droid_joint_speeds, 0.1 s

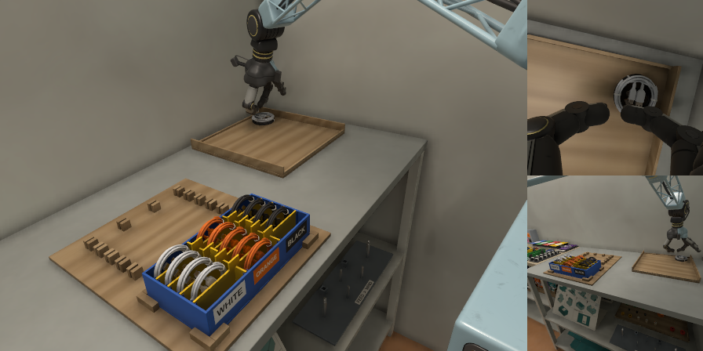R joints 26 65 11 53 -11 47 59, 972 -356 932, 28 -9 -96, 23 -96 15, 12, tips 0 -19 158, 30 125 157, 0 17 160, -30 124 157. Torso joints 550. Base. Camera 136 476 1339, 62 -62 -49, -73 -68 -5

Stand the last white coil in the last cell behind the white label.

[0.00, 0.08, 0.01, -0.16, 0.01, 0.08, -0.03, 0.92, 0.000, 0.000, 0.000, 0.000, 0.000, 0.000, 0.000, 0.000, 0.000, 0.000, 0.000, 0.000, 0.000, 0.000, 0.000, 0.00]
